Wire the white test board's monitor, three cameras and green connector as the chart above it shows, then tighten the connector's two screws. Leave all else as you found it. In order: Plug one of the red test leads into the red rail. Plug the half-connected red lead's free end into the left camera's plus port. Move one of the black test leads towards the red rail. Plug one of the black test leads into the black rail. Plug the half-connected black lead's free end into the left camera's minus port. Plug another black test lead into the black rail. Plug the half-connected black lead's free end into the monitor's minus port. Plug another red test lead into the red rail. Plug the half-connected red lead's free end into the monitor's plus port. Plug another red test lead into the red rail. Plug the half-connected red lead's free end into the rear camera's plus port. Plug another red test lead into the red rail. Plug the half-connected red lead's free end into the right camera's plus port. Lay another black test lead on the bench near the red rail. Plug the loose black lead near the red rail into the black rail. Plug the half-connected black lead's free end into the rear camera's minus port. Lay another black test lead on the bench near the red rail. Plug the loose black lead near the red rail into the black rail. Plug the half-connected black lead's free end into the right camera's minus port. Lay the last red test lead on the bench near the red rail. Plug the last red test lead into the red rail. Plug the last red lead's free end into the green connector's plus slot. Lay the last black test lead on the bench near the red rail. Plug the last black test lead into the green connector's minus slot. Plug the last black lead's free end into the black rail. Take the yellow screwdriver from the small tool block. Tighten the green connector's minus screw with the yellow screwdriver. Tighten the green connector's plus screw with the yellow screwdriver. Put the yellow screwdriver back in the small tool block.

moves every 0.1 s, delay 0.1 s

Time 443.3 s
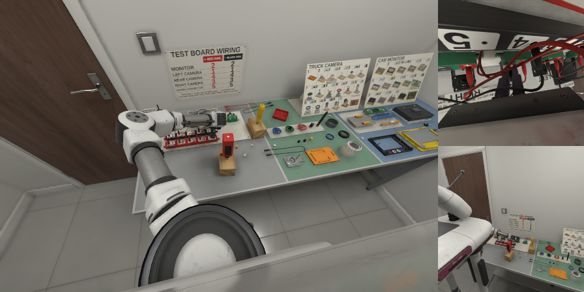C552 R471650416446558561425500434007e446576323 E489552

R500505501e503499502
R500506501
R500507501
R500508501
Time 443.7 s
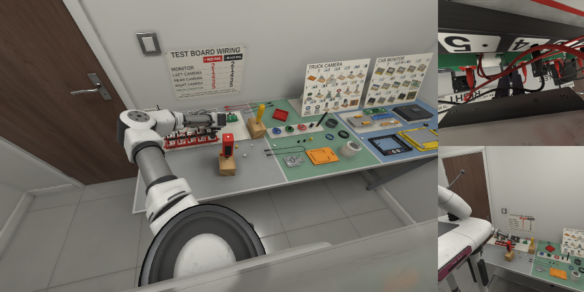C552 R471651416446558561425500434007e446576323 E489552

R500509501
R500510501
R500510501
R500510501
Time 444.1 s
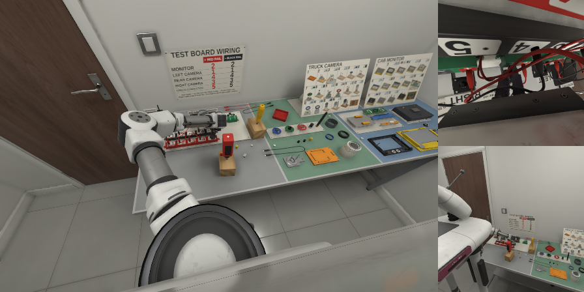C552 R471652416446557562425500434008e447577324 E489552

hold
hold
R500502501
R500498501
R500497501
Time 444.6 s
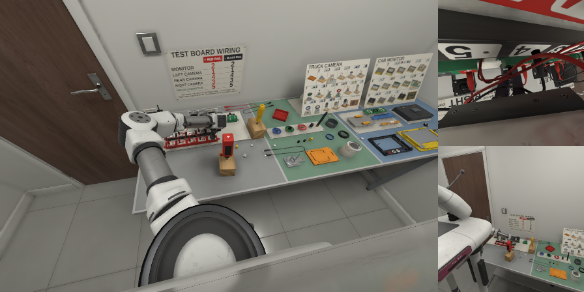C552 R471652416446558561425500434008e447577323 E489552

hold
hold
R500498500501500500511
R500499500
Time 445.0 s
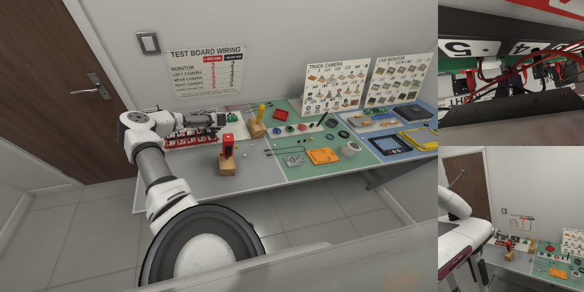C552 R471652416447559561425500434007e446576323 E489552

hold
hold
hold
R500501500
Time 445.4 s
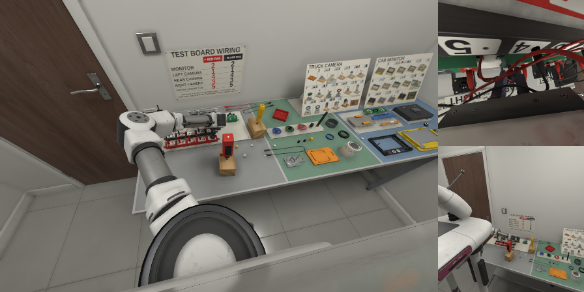C552 R471652416447558561425500434018e446577323 E489552

hold
hold
R505494495
R509485489e499487499
R512474486
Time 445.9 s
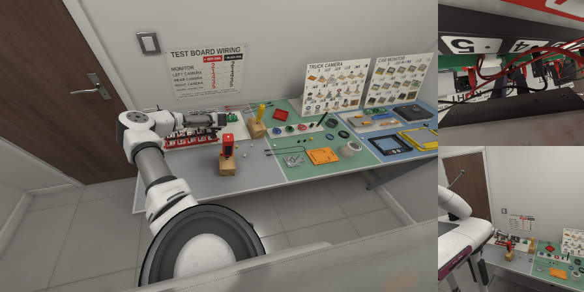C552 R473650414447558561425500434018e446576322 E489552

R512467486
R509464490e497476495
R505464494
R502470497
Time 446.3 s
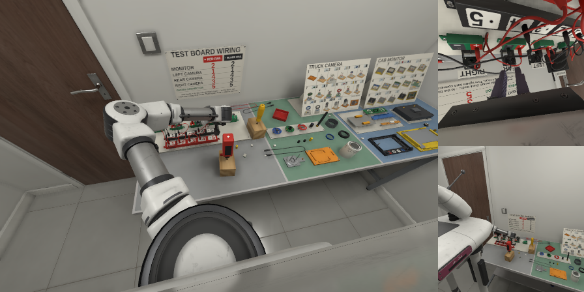C552 R477635409447558561425500434019e444567321 E489552

R501479499
R499490501
R500497501
hold
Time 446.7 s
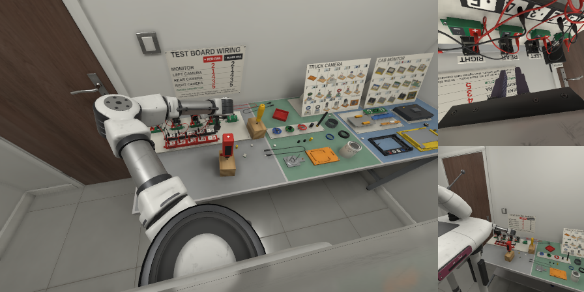C552 R477628409447559561425500434019e443562319 E489552

R500500500
B501499500
B505495500
B512488500
B521479499
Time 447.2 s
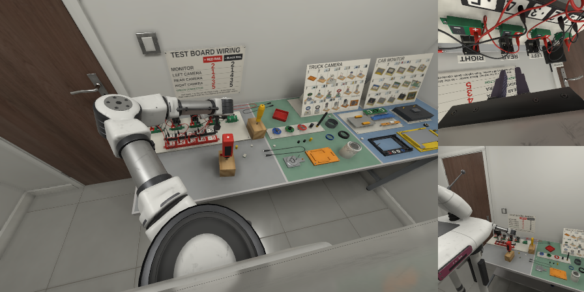C552 R477628409447558561425500434019e444562319 E489552

B529472499
B535467499
B538464499
B538463499
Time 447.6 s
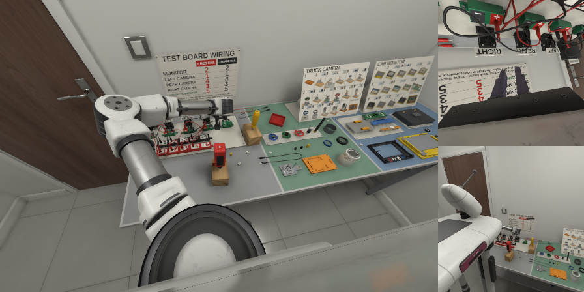C552 R477628409447558561425500434019e443562319 E489552

B536465499
B532469500
B526475500
B518482500
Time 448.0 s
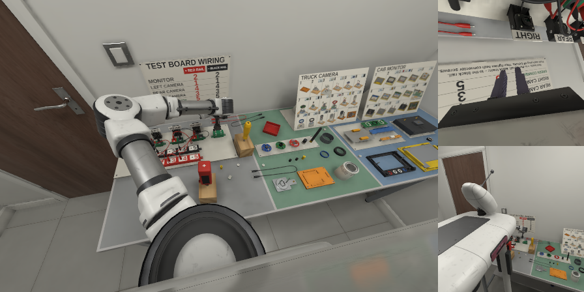C552 R477628409447558561425500434019e443562319 E489552

B510490499
hold
hold
hold
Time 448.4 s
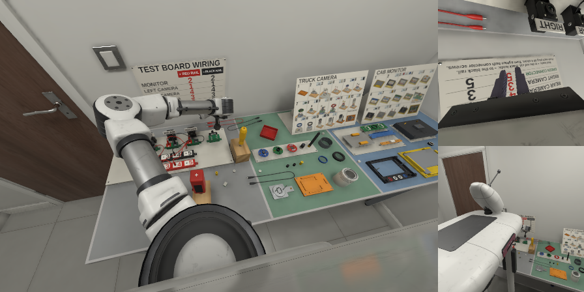C552 R477628409447558561425500434019e443562319 E489552

hold
hold
hold
hold
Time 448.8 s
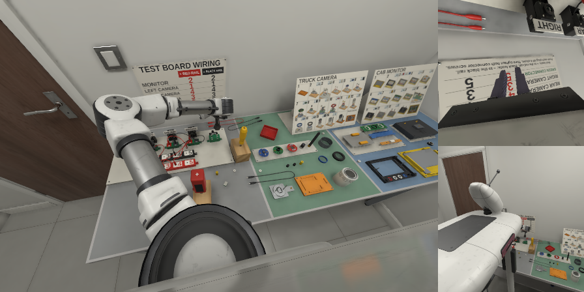C552 R477628409447558561425500434019e443562319 E489552

R509499499496501497503
R519498498491503493505
R529496497487504489500
R535496497484505487507e507498505
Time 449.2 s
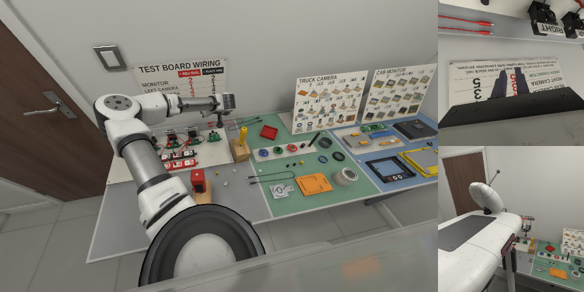C552 R483627408453567557423500437019e444562319 E489552

R540498496481506486500e512500509
R542501496479507485500e515506512
R543505495478507485500e517513514
R543508495478507486500e523515517
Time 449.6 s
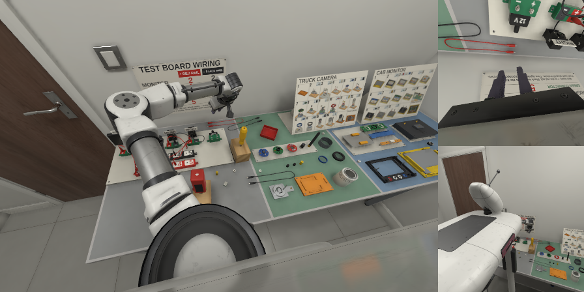C552 R501627406475589537417500444026e449562323 E489552

R542512496478507487500
R538516496479506488500
R524527497483504490500
R509536498488503494500
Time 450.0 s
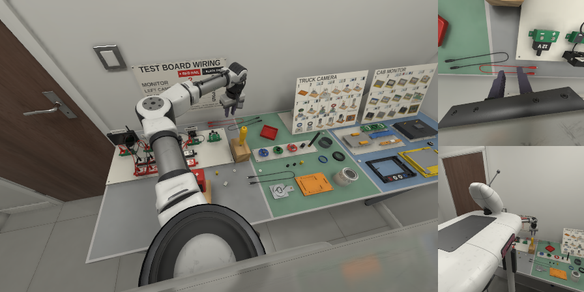C552 R518632404496600508412500453026e460570331 E489552

R502533499494502497500e507518503
R500523500
R500512500
hold
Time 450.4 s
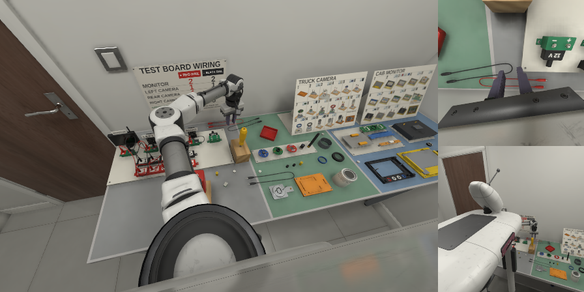C552 R519646404500600499411500455026e464580333 E489552

hold
hold
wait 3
R499500499
hold
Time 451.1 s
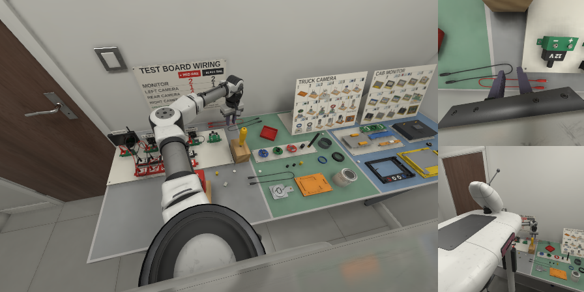C552 R519647404500600500411500455026e464581333 E489552

hold
hold
R501509502
R501519504
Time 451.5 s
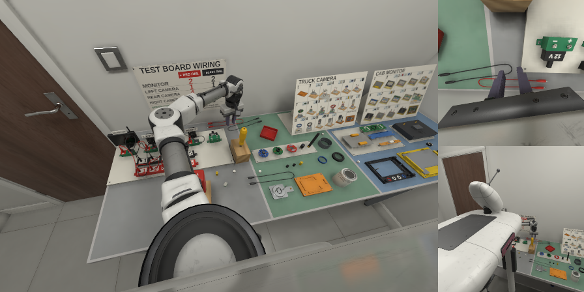C552 R519647404500600500411500455026e464581333 E489552

R501527505
R501530504
R500526503
R500519501e504507501
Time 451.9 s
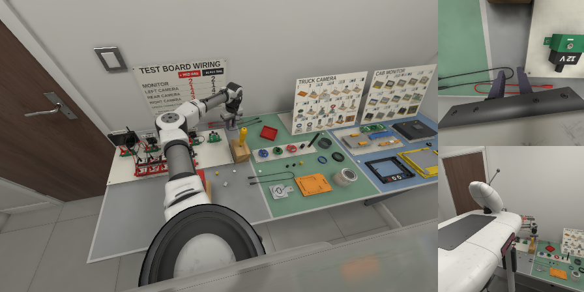C552 R519657406500600500411500455026e467587333 E489552

R500511500
R500506500
R500504500
R500504500
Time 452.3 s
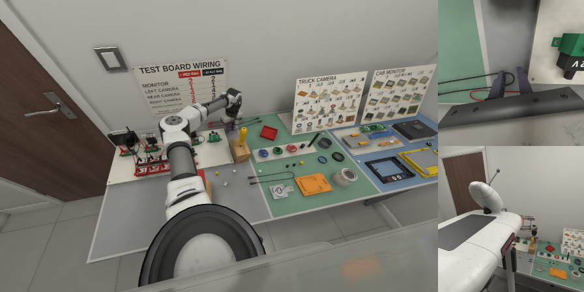C552 R519663406500600500411500455026e468589333 E489552

R500503500
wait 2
R500502500500500500475
R500501500
hold
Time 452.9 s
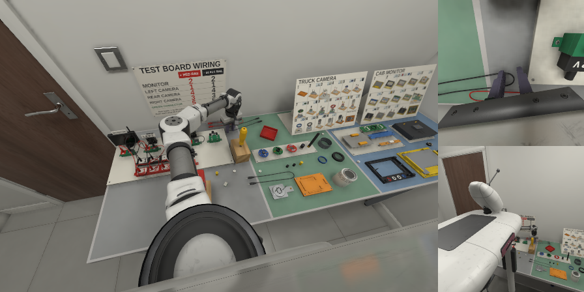C552 R519663406500600500411500455025e468589333 E489552

hold
hold
hold
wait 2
R500501500500500501526
